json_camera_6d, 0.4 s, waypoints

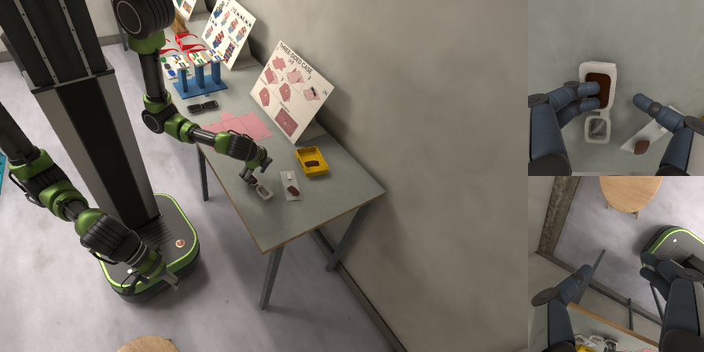R -284 291 843, 2 64 77, -95 -23 22, 67, tips 0 -43 145, 12 42 146, -12 41 146. L -30 1 1217, -1 59 81, 76 -52 39, 41, tips 0 30 130, 12 -28 131, -12 -28 131. Base. Camera 949, 8 -64 -76
{"right": {"position": [-0.284, 0.291, 0.843], "rotation": [-0.324, 0.730, -0.601, -0.946, -0.235, 0.225], "gripper": 0.067, "thumb": [0.000, -0.043, 0.145], "index": [0.012, 0.042, 0.146], "middle": [-0.012, 0.041, 0.146]}, "left": {"position": [-0.030, 0.001, 1.217], "rotation": [-0.650, -0.620, 0.440, 0.760, -0.520, 0.389], "gripper": 0.041, "thumb": [0.000, 0.030, 0.130], "index": [0.012, -0.028, 0.131], "middle": [-0.012, -0.028, 0.131]}, "base": [0.000, 0.000, 0.000]}

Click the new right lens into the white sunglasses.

{"right": {"position": [-0.283, 0.290, 0.843], "rotation": [-0.324, 0.730, -0.602, -0.946, -0.235, 0.224], "gripper": 0.068, "thumb": [0.000, -0.044, 0.145], "index": [0.012, 0.042, 0.146], "middle": [-0.012, 0.042, 0.146]}, "left": {"position": [-0.046, -0.006, 1.185], "rotation": [-0.650, -0.624, 0.434, 0.760, -0.529, 0.377], "gripper": 0.045, "thumb": [0.000, 0.031, 0.130], "index": [0.012, -0.030, 0.132], "middle": [-0.012, -0.031, 0.132]}, "base": [0.000, 0.000, 0.000]}
